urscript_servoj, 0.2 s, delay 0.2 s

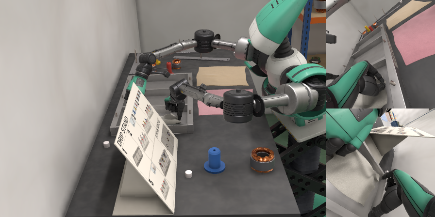R joints 113 44 -96 78 110 -48 -59, 692 -153 71, 41 -8 -91, 20 98 1, 71, tips 15 -12 123, 16 104 124, 6 44 75, -10 40 66, -21 39 59. L joints 113 19 -101 90 112 -44 -23, 500 -119 19, 1 -4 -100, -6 100 -4, 0, tips 15 -40 124, 17 -53 125, 7 -44 73, -10 -40 64, -21 -40 58. Torso joints 141. Base. Camera 722 1360 845, -9 -88 -46, -99 14 -7
servoj([1.9650, 0.7614, -1.6821, 1.3567, 1.9232, -0.8378, -1.0299]) # right
rq_move(66) # right
set_thumb([0.015, -0.012, 0.123]) # right
set_index([0.016, 0.104, 0.124]) # right
set_middle([0.006, 0.044, 0.075]) # right
set_ring([-0.010, 0.040, 0.066]) # right
set_little([-0.021, 0.039, 0.059]) # right
servoj([1.9649, 0.3346, -1.7663, 1.5786, 1.9461, -0.7624, -0.4093]) # left
rq_move(255) # left
set_thumb([0.015, -0.040, 0.124]) # left
set_index([0.017, -0.053, 0.125]) # left
set_middle([0.007, -0.044, 0.073]) # left
set_ring([-0.010, -0.040, 0.064]) # left
set_little([-0.021, -0.040, 0.058]) # left
set_torso([0.141])
set_base([0.000, 0.000, 0.0000])

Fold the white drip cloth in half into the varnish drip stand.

servoj([1.9533, 0.7758, -1.6765, 1.3616, 1.9226, -0.8226, -1.0419]) # right
rq_move(114) # right
set_thumb([0.015, 0.003, 0.124]) # right
set_index([0.015, 0.094, 0.125]) # right
servoj([1.9621, 0.3339, -1.7674, 1.5767, 1.9457, -0.7616, -0.4117]) # left
set_thumb([0.016, -0.040, 0.123]) # left
set_ring([-0.010, -0.040, 0.065]) # left
